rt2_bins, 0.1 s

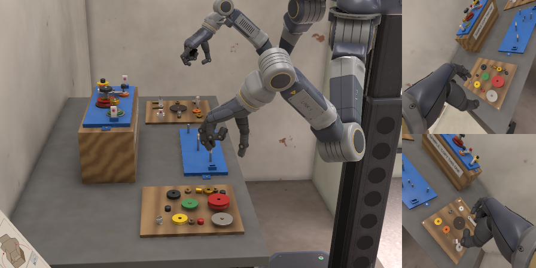R 441 -329 182, 0 0 -100, 94 34 0, 26, tips 16 18 106, 16 75 107, 6 44 75, -10 40 66, -22 39 60. L 432 427 205, 0 0 -100, -82 57 0, 62, tips 15 -8 124, 24 -86 125, 6 -85 125, -10 -40 66, -21 -39 59. Base. Camera 588 1461 693, -9 -91 -40, -100 9 2

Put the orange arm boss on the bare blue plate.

0 128 128 120 128 128 128 185 128 128 128 128 128 128 128 128 128 128 128 128 128 128 128 128 128 121 128 128 128 88 128 128 128 128 128 128 128 128 128 128 128 128 128 128 128 128 128 128
